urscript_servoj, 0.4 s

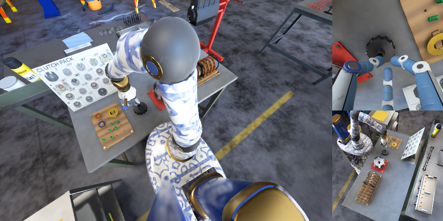R joints -23 10 1 122 -3 45 -12, 400 141 126, 5 -1 -100, 79 61 3, 15, tips 0 -16 147, 13 8 146, -13 8 146. Torso joints 534. Base. Camera -3 122 689, 42 -21 -88, -45 -89 0
servoj([-0.3976, 0.1760, 0.0181, 2.1355, -0.0503, 0.7929, -0.2059])
rq_move(228)
set_thumb([0.000, -0.016, 0.147])
set_index([0.013, 0.008, 0.146])
set_middle([-0.013, 0.008, 0.146])
set_torso([0.534])
set_base([0.000, 0.000, 0.0000])

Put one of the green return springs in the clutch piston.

servoj([-0.5820, 0.3068, 0.1059, 2.0717, -0.0624, 0.7558, 0.0724])
rq_move(220)
set_thumb([0.000, -0.018, 0.147])
set_index([0.015, 0.009, 0.147])
set_middle([-0.015, 0.009, 0.146])
set_base([0.000, 0.000, -0.0001])
